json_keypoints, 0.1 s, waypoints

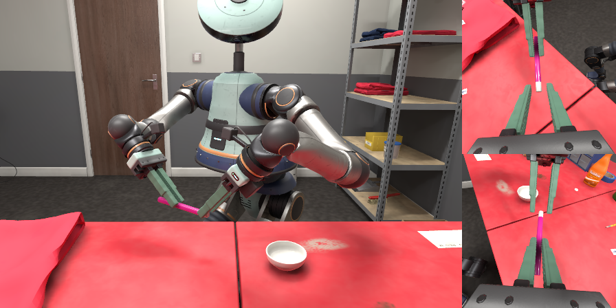R 483 217 103, -11 75 -65, 97 22 8, 10. L 463 306 106, 21 -62 -76, -97 -23 -8, 29. Camera 878 767 405, -70 -66 -27, -69 72 1
{"right": {"points": [497.2, 126.3, 180.7, 469.0, 213.6, 101.9, 498.0, 220.0, 104.3]}, "left": {"points": [437.7, 380.6, 196.6, 439.1, 300.7, 103.8, 486.5, 311.9, 107.7]}}

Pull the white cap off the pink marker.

{"right": {"points": [496.7, 126.0, 180.6, 473.6, 214.6, 102.4, 493.2, 218.8, 104.0]}, "left": {"points": [440.3, 376.0, 191.9, 442.8, 296.5, 99.1, 487.4, 306.7, 102.9]}}
